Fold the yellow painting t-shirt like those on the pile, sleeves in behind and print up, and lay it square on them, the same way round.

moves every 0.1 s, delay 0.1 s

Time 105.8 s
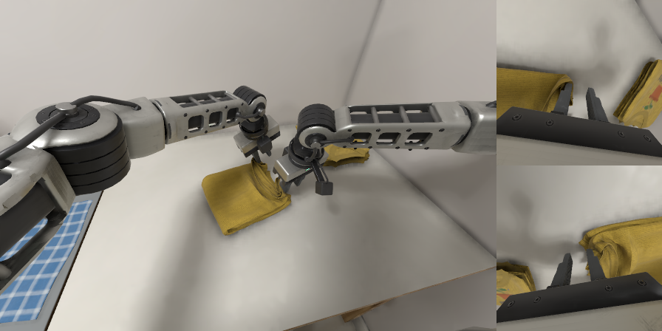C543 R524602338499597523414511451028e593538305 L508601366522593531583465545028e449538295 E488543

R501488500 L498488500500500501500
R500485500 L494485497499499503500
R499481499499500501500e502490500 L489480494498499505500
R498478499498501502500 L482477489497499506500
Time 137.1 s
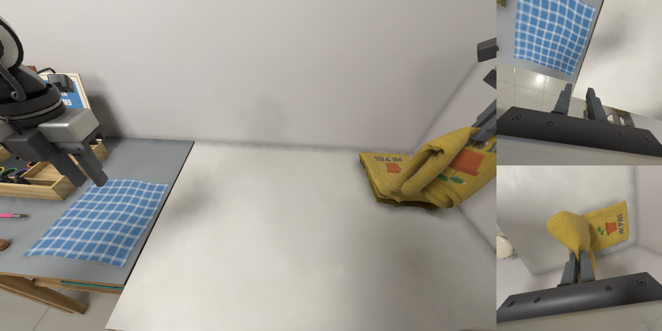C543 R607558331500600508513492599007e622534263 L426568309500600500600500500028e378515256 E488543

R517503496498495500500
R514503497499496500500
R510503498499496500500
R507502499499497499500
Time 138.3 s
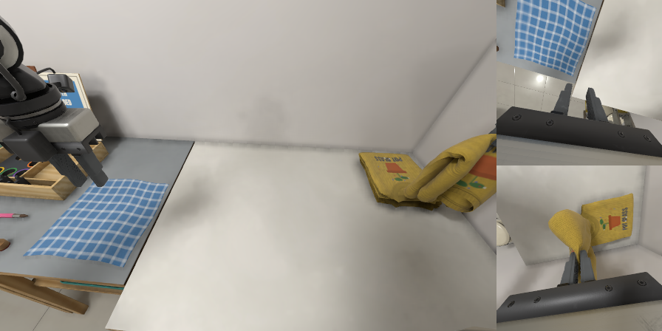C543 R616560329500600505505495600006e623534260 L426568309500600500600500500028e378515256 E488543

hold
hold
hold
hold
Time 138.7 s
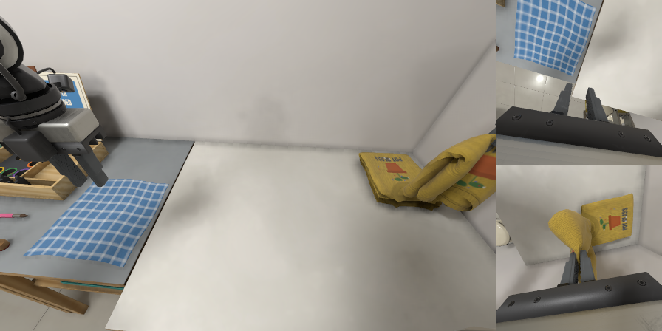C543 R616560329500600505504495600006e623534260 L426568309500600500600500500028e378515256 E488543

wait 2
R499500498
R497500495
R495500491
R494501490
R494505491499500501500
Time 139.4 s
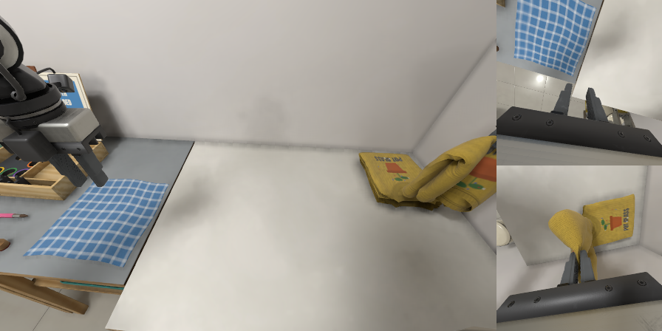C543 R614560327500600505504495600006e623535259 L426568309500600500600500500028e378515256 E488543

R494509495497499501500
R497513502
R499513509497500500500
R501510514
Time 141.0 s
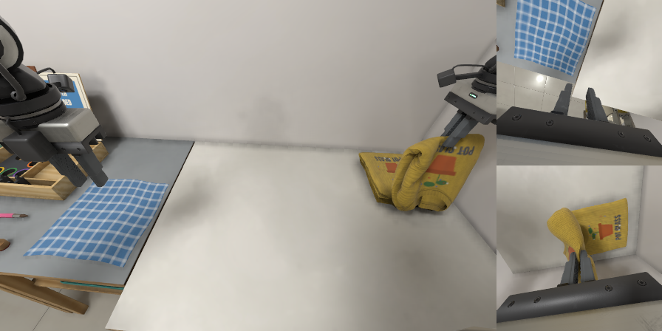C543 R614574346499600500505500600006e617532276 L426568309500600500600500500028e378515256 E488543

R501509517
R502512516501499500500
R502511516502499500500
R502511516502500500500
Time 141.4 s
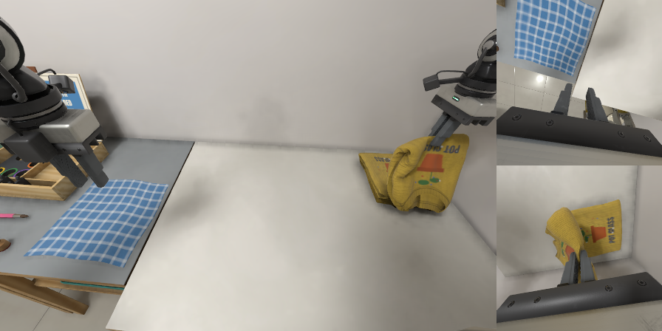C543 R614579354499600500505500600006e614531283 L426569309500600500600500500028e378515256 E488543

R502511516503500499500
R502512516503500499500
R501512515503500500500
R501511513503500500500
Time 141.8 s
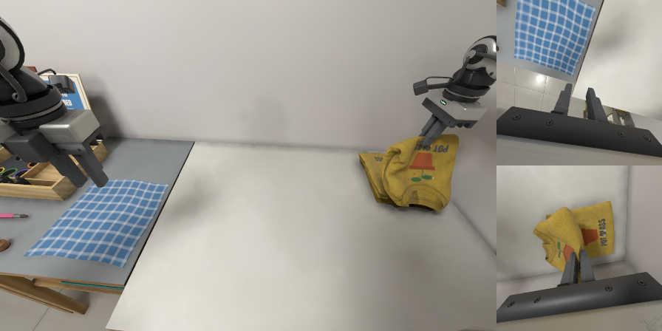C543 R615584362500600504504496600006e611532287 L426569309500600500600500500028e378515256 E488543

R501508511503499500500
R501506508503499500500
R501504506502500500500
R500502504
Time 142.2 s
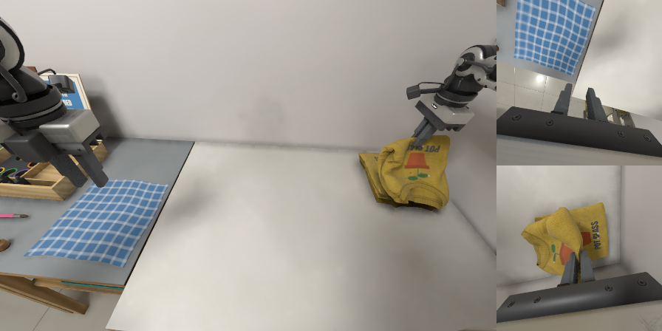C543 R616588366500600507504493600006e609533290 L426569309500600500600500500028e378515256 E488543

R500501501
hold
hold
hold
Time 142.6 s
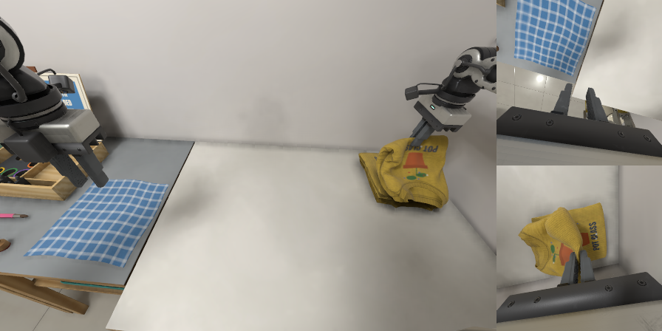C543 R616589367500600509504491600006e608533291 L426569309500600500600500500028e378515256 E488543

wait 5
R500501502
R500503504501500500500
R500506507
R501507509502500499500
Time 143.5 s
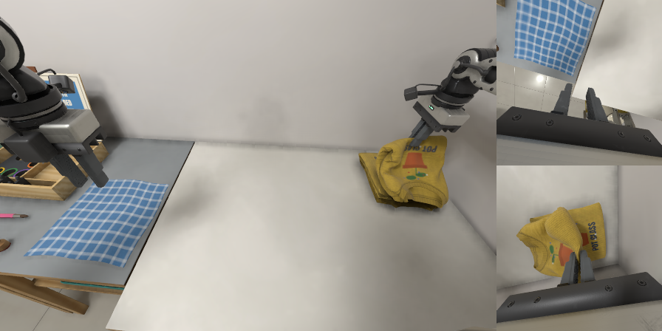C543 R616590368500600509505491599006e608533291 L426569309500600500600500500028e378515256 E488543

R501509511503499499500
R502511512503499500500
R502512512503500500500
R501512513504500500500
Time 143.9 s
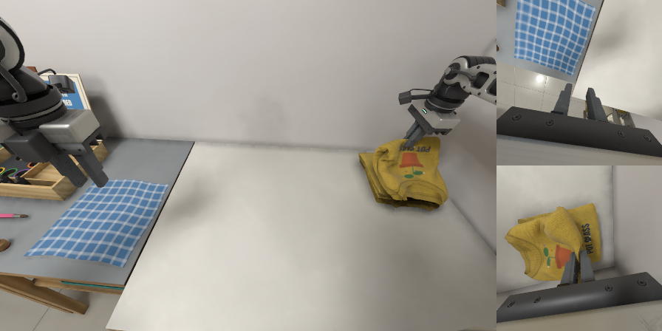C543 R617594373500599513504487599006e605535295 L426569309500600500600500500028e378515256 E488543

R501512512504500500500
R501512512504500500500
R501512512504500499500
R501513511505500499500
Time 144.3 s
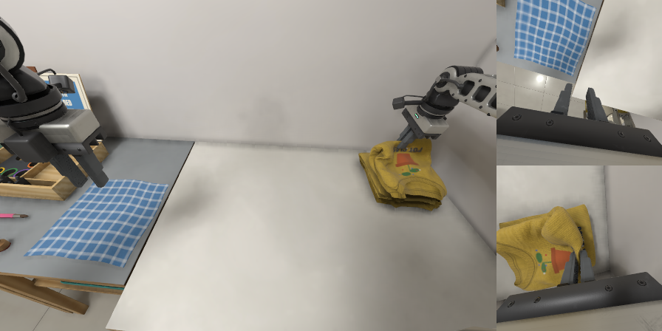C543 R617600378500598518504482598006e602538298 L426569309500600500600500500028e378515256 E488543

R502513511505500500500
R502514510505499500500
R501512509505500499500
R501510507505500499500
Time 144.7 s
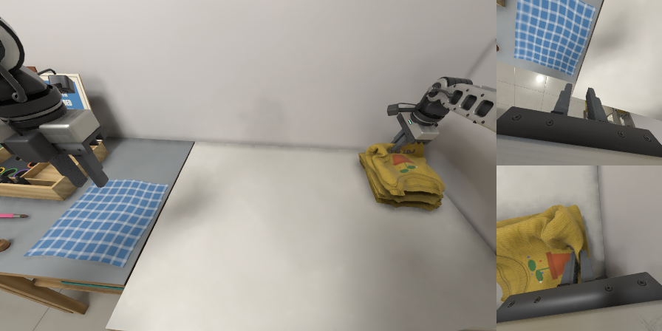C543 R618605382500597524504476597006e599541300 L426569309500600500600500500028e378515256 E488543

R500507505504500500500
R500506504503500500500
hold
hold
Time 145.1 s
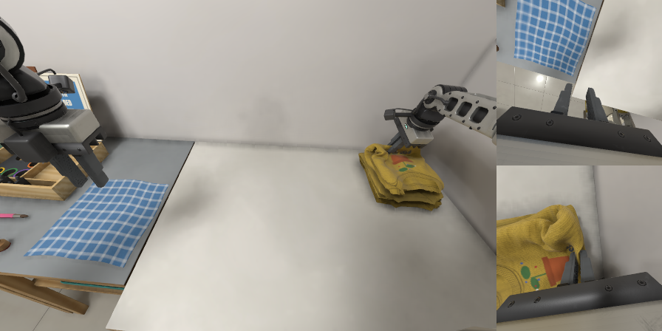C543 R618608385501596529504470595007e599543300 L426569309500600500600500500028e378515256 E488543

hold
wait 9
R501500500500500500526
hold
hold
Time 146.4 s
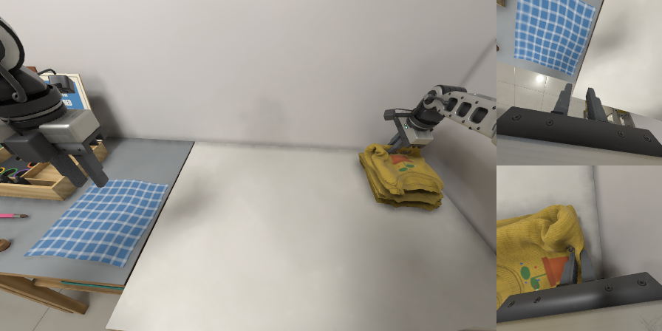C543 R618608385501596529504471595021e599543300 L426569309500600500600500500028e378515256 E488543

hold
hold
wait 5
R500497500
R500494500
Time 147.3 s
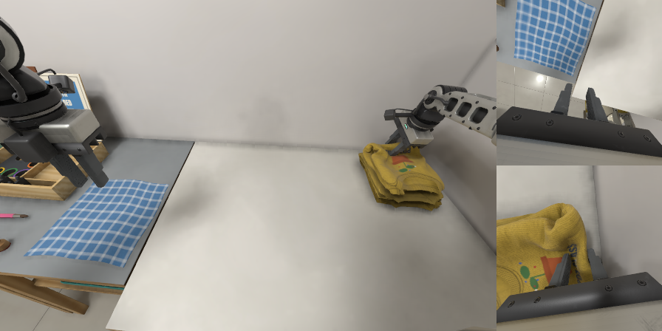C543 R618608385501596529504470595033e599543300 L426569309500600500600500500028e378515256 E488543

R499490499
R499487499
R500483498
R500481497
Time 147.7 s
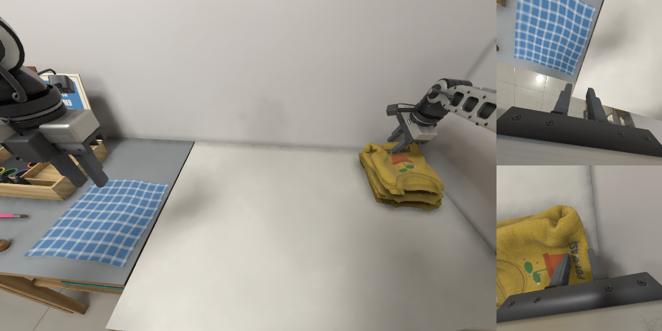C543 R618604384501596530504470595033e601541299 L426569309500600500600500500028e378515256 E488543

R498481495
R497481493499500500500
R497482490498500500500
R497483489498500500500
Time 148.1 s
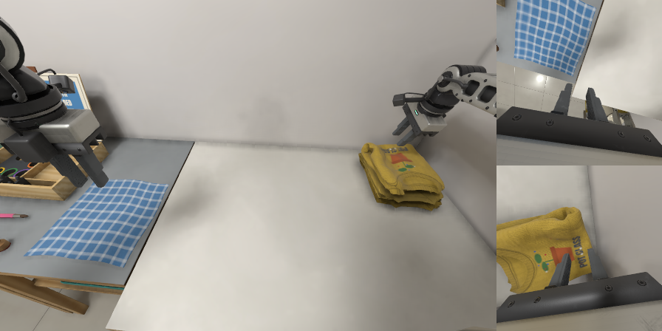C543 R617595382501596529504471596033e604537295 L426569309500600500600500500028e378515256 E488543

R497486489
R497489491499500501500
R498492493499500501500
R498495495
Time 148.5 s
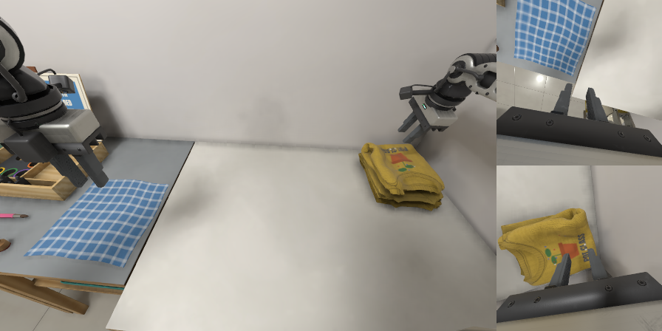C543 R616590378501596527505473596033e608535291 L426569309500600500600500500028e378515256 E488543

R499497498499500500500
hold
hold
hold
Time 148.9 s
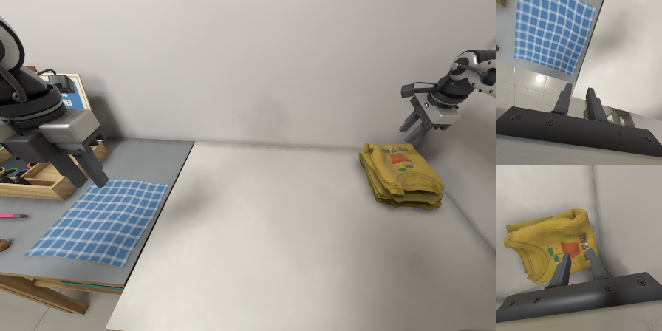C543 R615588377501597526505474596033e609534290 L426569309500600500600500500028e378515256 E488543

R497502501500500500489
R494504502
R491506504
R489508505
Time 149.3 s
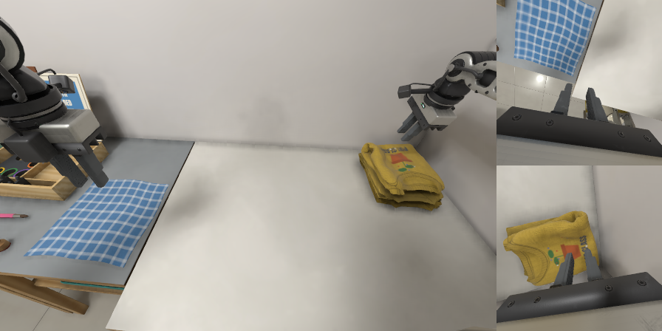C543 R614590377501597526505474596022e608535291 L426569309500600500600500500028e378515256 E488543

R486511506
R484513508
R485516508e493502509
R488518507e493501507
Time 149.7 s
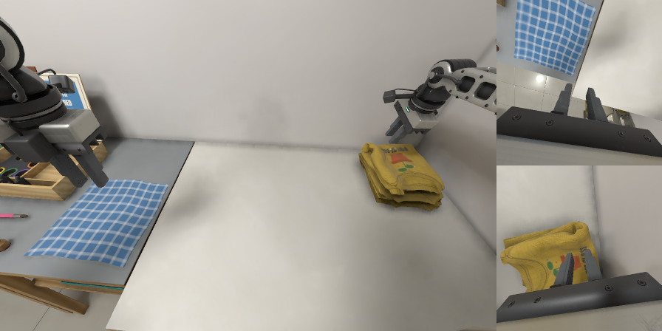C543 R608594380501597526504474596022e606536294 L426569309500600500600500500028e378515256 E488543

R491520506e493505507
R493521505
R494522505
R496522504
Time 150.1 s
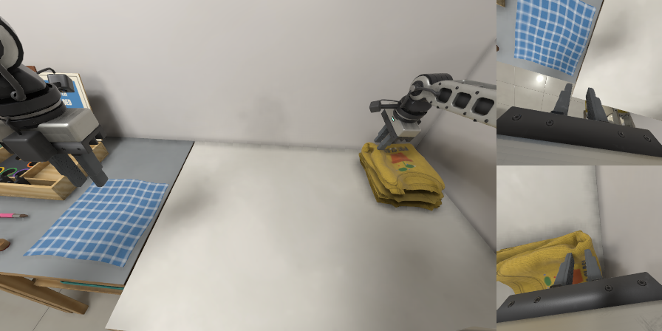C543 R604603383501597526505474597022e603538297 L426568309500600500600500500028e378515256 E488543

R497520503
R497516502
R497512502
R499509501
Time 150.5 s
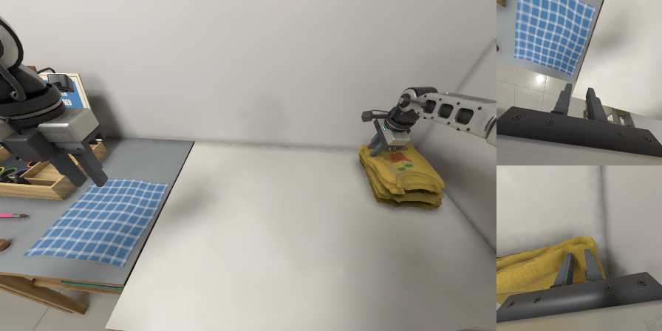C543 R602611384501597526505474596021e600541299 L426568309500600500600500500028e378515256 E488543

R499505501 L500500500
R498505501
R496505502
R495505503
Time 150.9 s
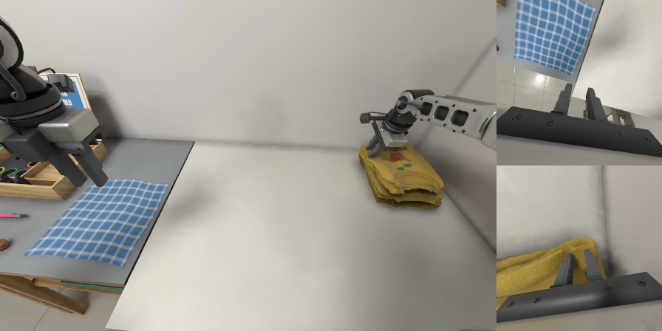C543 R602612385501597526505474596021e599542300 L426568309500600500600500500028e378515256 E488543

R495506503
R496505502
R496502501
R497498501
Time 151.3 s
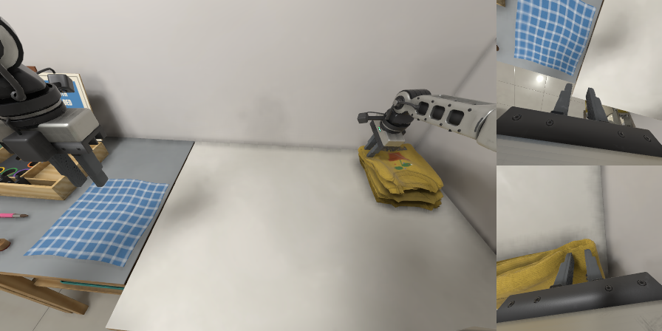C543 R601612385501597526505474596021e598542301 L426568309500600500600500500028e378515256 E488543

R498492500
R499485499
R501479498
R502476497
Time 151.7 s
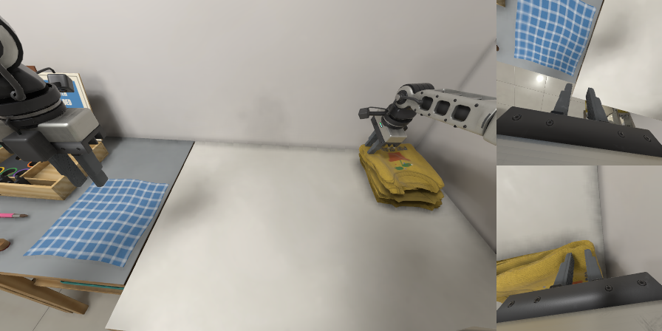C543 R600607385501597526505474596022e599541300 L426568309500600500600500500028e378515256 E488543

R504476494499500500500
R507478490498500500500
R509479487498500500500
R510481486498500500500
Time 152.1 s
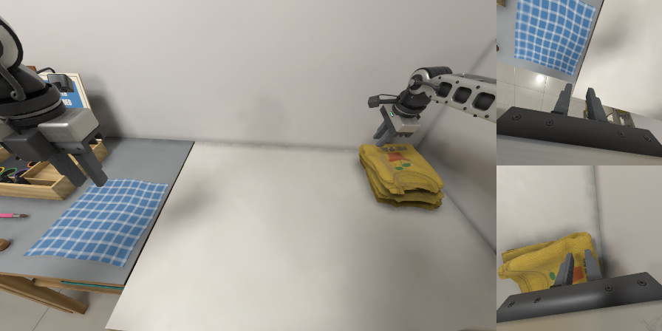C543 R602597382501597524505476597022e603537297 L426568309500600500600500500028e378515256 E488543

R509484488498500500500
R507487490498500500500
R505489493
R504493495499500500500
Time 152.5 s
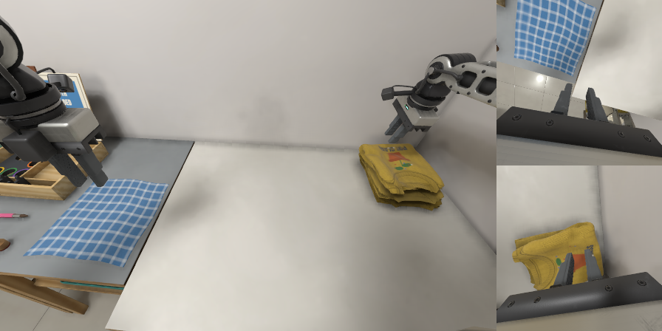C543 R606591377501598522504478597022e607534293 L426568309500600500600500500028e378515256 E488543

R502497497
R500499499
hold
hold
R501501499499502501540
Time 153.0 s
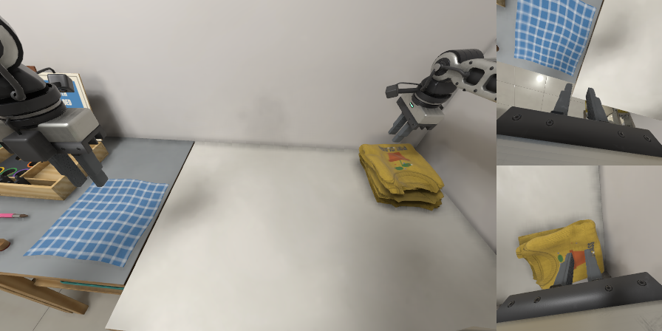C543 R607589376501598521504479598022e607533292 L426568309500600500600500500028e378515256 E488543

R502501498499505502540
R502501496498508502540
R503502495498511502529
R504503494498514502500
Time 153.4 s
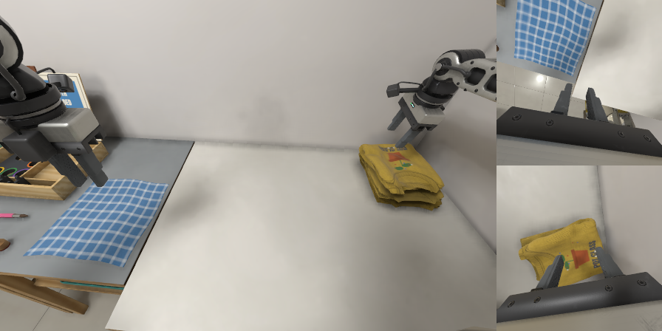C543 R607590375500598520511481597070e607533292 L426568309500600500600500500028e378515256 E488543

R505503492497517503500
R505503491497518503500
R505504492497518503500
R505504492497518503500
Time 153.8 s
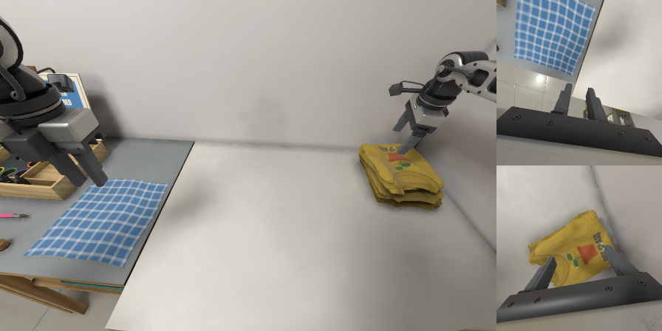C543 R609591372501599516535485592090e608534291 L426568309500600500600500500028e378515256 E488543

R505504492497518503500
R504505492497518502500
R504505493498517502500
R504506493498517502500
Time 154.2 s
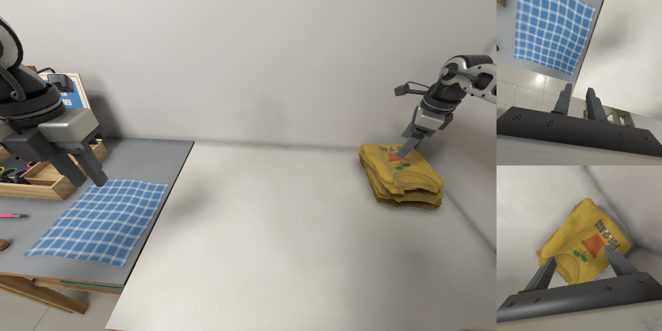C543 R611593368500599511559491580090e609534290 L426568309500600500600500500028e378515256 E488543

R504506493498518502500
R504506493498518501500e501498498 Le500499500
R504505493498518501500
R503505494498518501500
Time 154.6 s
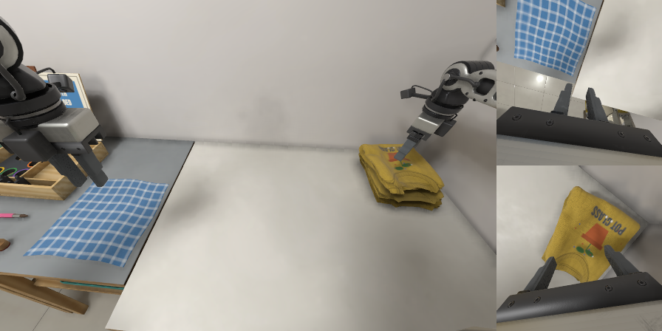C543 R613595365500600508578495562090e610535289 L426568309500600500600500500028e378515256 E488543

R503506493498518501500
R503506494498518501500
R503506494498518501500
R502507494498518501500
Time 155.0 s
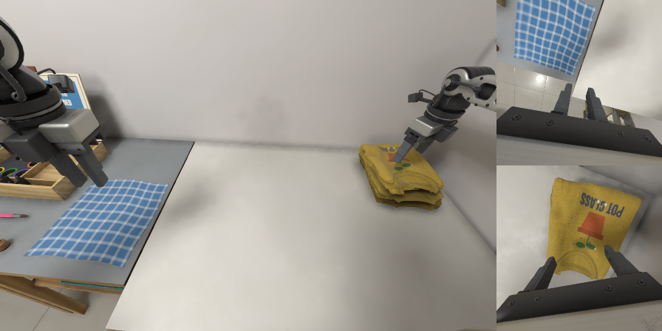C543 R614598362501600505592497538090e610535288 L426569309500600500600500500028e378515256 E488543

R502508494498518501500
R503508494498518501500
R503509494498517501500
R503514495498514501500
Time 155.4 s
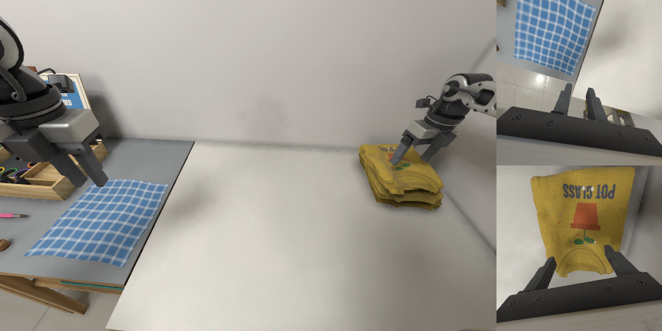C543 R615601360500600502599499515090e611536287 L426569309500600500600500500028e378515256 E488543

R502520496499510500500
R501521497500506500500
R500519498500502500500
R501515499
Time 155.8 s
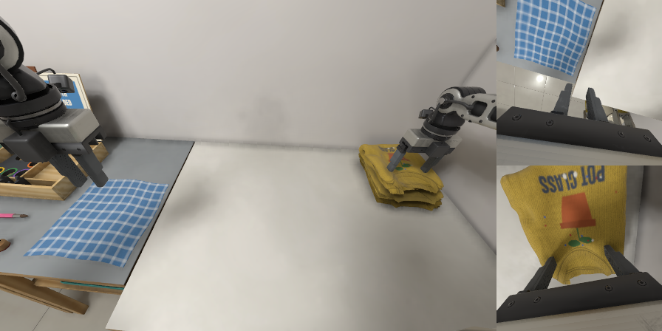C543 R616607358500600500600500496090e611538287 L426569309500600500600500500028e378515256 E488543

R500511500
R500506499
R500503498
R500503496
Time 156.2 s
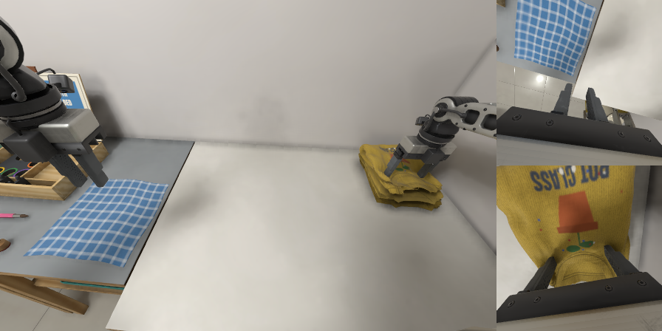C543 R616613358500600500600500495090e610539288 L426569309500600500600500500028e378515256 E488543

R499503495
R500503494
R500503493
R500503493
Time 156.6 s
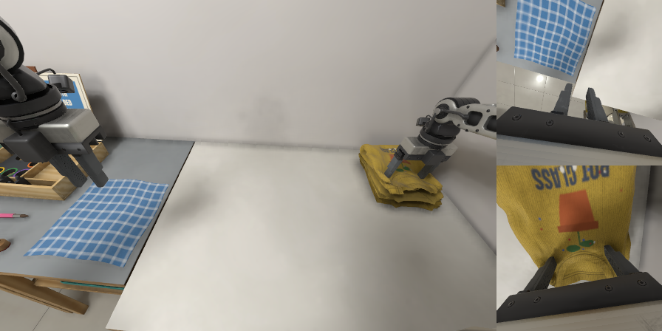C543 R616613357500600501600500496090e611539287 L426569309500600500600500500028e378515256 E488543

R501502493
R501503493
R501503493
R501503493
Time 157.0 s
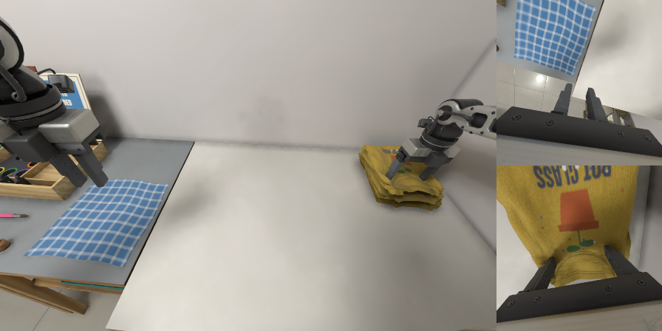C543 R616613355500600501600500496090e613539284 L426569309500600500600500500028e378515256 E488543

hold
hold
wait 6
R501499497
R501495498
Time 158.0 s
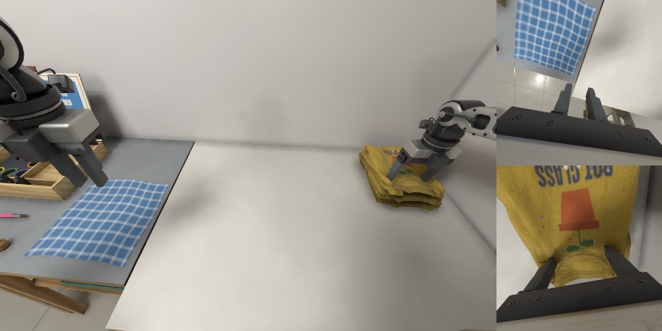C543 R616613354500600501600500496090e613539283 L426569309500600500600500500028e378515256 E488543

R500491499
R499486500
R498480499
R496477498
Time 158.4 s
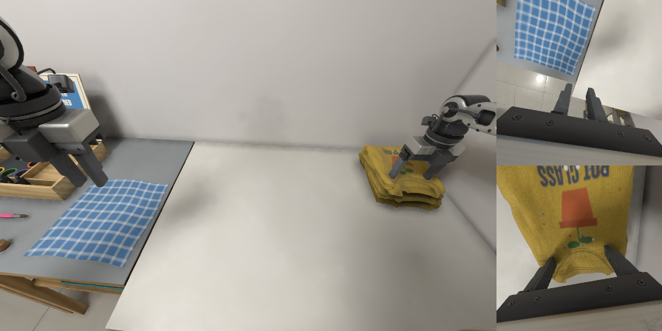C543 R616610353500600500600500496090e614538283 L426569309500600500600500500028e378515256 E488543

R491475496
R487474493
R484474491
R481477489
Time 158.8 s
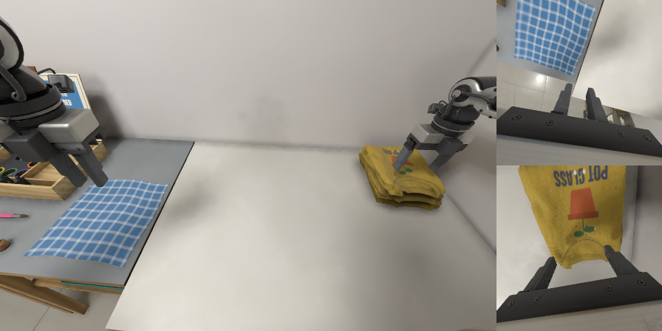C543 R613598351500600501600500496090e616536279 L426569309500600500600500500028e378515256 E488543

R477482488499498500500
R475486487500497500500
R473490487500496500500
R473491486500496501500
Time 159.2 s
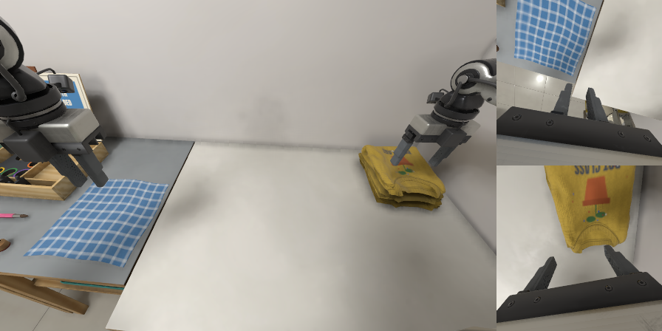C543 R603590346500600501600500498090e618534275 L426569309500600500600500500028e378515256 E488543

R472492486499496501500
R472493486499496500500
R472494487500495500500
R472494487500495500500
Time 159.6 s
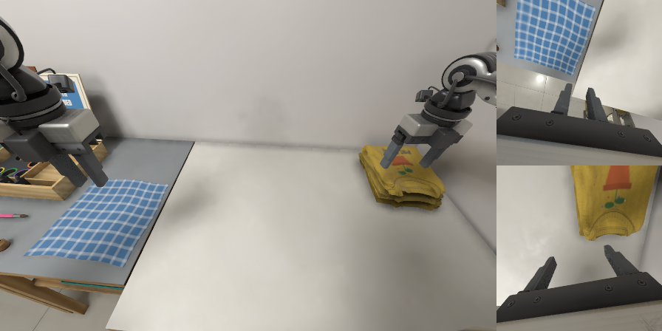C543 R591587340500600500600500504090e619534273 L426569309500600500600500500028e378515256 E488543

R474495487500496501500
R478496489500497501500
R482497491499497500500
R485497493
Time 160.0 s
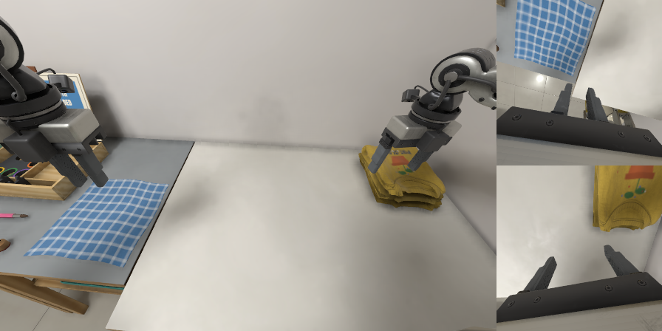C543 R580584335500600501599500510090e619534273 L426569309500600500600500500028e378515256 E488543

R488498495500498500500
R492499496e500496501 Le500501500
R496500498
hold
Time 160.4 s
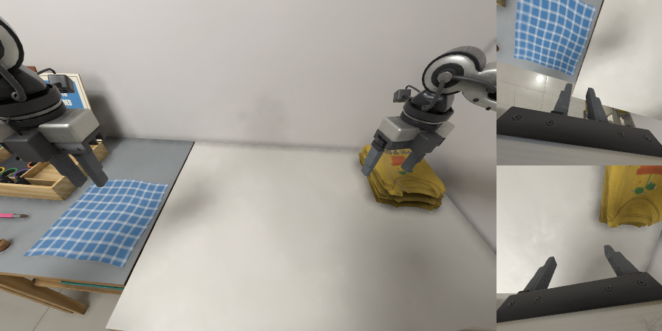C543 R575583332500600500599500513090e618533274 L426568309500600500600500500028e378515256 E488543

R500500500
hold
R499500499500500500520 L500500500500500500540
R494499498500499500500 L500500500500500500540
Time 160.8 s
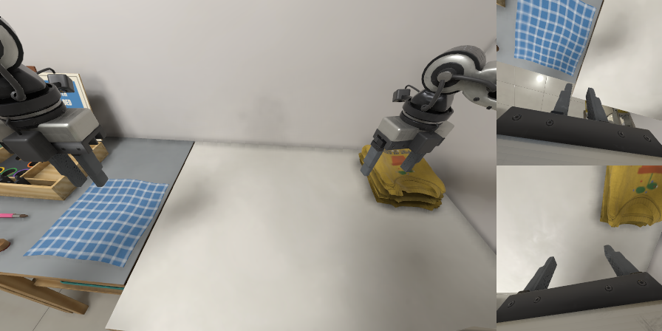C543 R575583332500600500599500513090e618533274 L426568309500600500600500500028e378515256 E488543

R488498497 L500500500500500500540
R481497495500498500500 L500500500500500500540
R475497493500497500500 L500500500500500500540
R467496491500497500500 L500500500500500500540
